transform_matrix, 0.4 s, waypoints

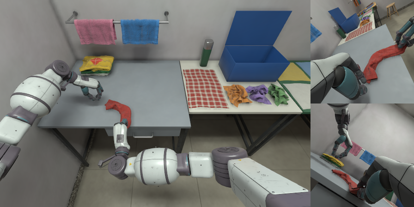R 582 181 815, 79 2 -61, 61 3 79, 0, tips 22 45 153, 30 64 155, 6 62 153. L 749 366 873, 0 1 -100, -42 91 1, 4, tips 21 -46 153, 30 -70 154, 6 -70 154. Base. Head 0 49. Camera 111 0 1542, 66 0 -75, 0 -100 0
right matrix: -0.029 0.613 0.789 0.582 1.000 0.026 0.016 0.181 -0.010 0.789 -0.614 0.815; gripper: 0.000; thumb: 0.022 0.045 0.153; index: 0.030 0.064 0.155; middle: 0.006 0.062 0.153
left matrix: -0.908 -0.419 -0.005 0.749 -0.419 0.908 0.009 0.366 0.001 0.010 -1.000 0.873; gripper: 0.004; thumb: 0.021 -0.046 0.153; index: 0.030 -0.070 0.154; middle: 0.006 -0.070 0.154
base: 0.000 0.000 0.000
head: -0.001 0.849

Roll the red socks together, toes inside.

right matrix: -0.030 0.793 0.608 0.589 0.999 0.031 0.009 0.181 -0.012 0.608 -0.794 0.825; thumb: 0.023 0.061 0.148; index: 0.029 0.051 0.150; middle: 0.006 0.060 0.152
left thumb: 0.022 -0.045 0.153; index: 0.030 -0.071 0.154
